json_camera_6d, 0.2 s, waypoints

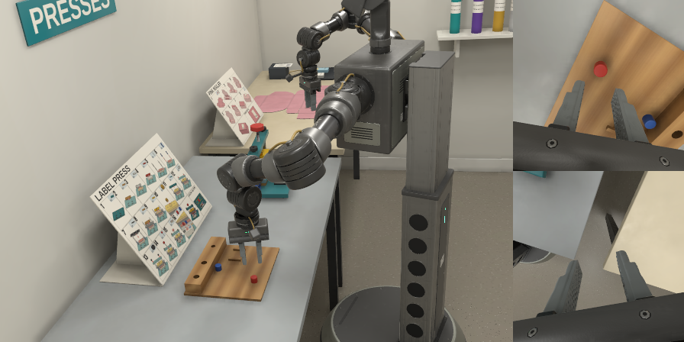R 228 -272 2304, 9 90 42, -34 -37 86, 42. L -13 254 1578, 10 90 43, -99 10 2, 33. Base. Camera 1759, -9 -90 -43
{"right": {"position": [0.228, -0.272, 2.304], "rotation": [-0.935, 0.222, -0.275, -0.342, -0.371, 0.863], "gripper": 0.042}, "left": {"position": [-0.013, 0.254, 1.578], "rotation": [0.027, 0.426, -0.904, -0.995, 0.100, 0.017], "gripper": 0.033}, "base": [0.000, 0.000, 0.000]}

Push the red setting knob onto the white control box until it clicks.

{"right": {"position": [0.228, -0.272, 2.305], "rotation": [-0.935, 0.223, -0.275, -0.342, -0.371, 0.863], "gripper": 0.042}, "left": {"position": [-0.011, 0.276, 1.579], "rotation": [0.018, 0.425, -0.905, -0.996, 0.091, 0.023], "gripper": 0.033}, "base": [0.000, 0.000, 0.000]}
